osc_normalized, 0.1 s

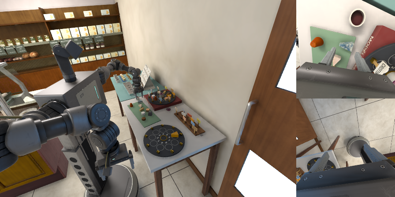R 409 -359 1142, 0 0 -100, -88 -47 0, 110. L 277 602 941, 0 0 -100, 81 59 0, 60. Base. Camera 628 -663 1667, -17 85 -50, 99 14 -9

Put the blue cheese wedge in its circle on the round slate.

[0.000, 0.000, 0.000, 0.000, 0.000, 0.000, -1.00, -0.004, 0.004, -0.029, 0.000, 0.000, 0.000, -0.09, 0.000, 0.000, 0.000]
